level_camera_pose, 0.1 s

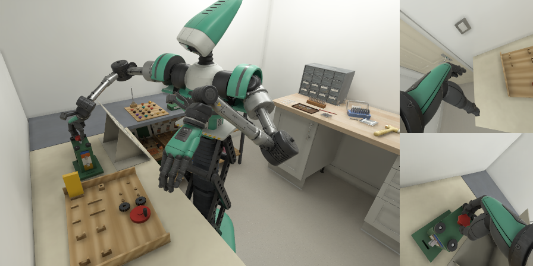R -602 580 996, 0 100 0, -86 -1 51, 28, tips 14 25 124, 24 68 125, 5 68 125, -10 43 56, -22 42 51. L -55 396 493, 0 100 0, 55 0 83, 96, tips 15 12 123, 21 -106 124, 4 -106 125, -13 -107 122, -28 -104 102. Base. Camera 1631, 1 48 88, 100 -2 0
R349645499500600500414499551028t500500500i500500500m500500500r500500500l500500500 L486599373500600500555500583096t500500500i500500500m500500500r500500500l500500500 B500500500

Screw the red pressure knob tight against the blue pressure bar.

R349645499500600501425500567013t507536485i497480493m500483493r499500501
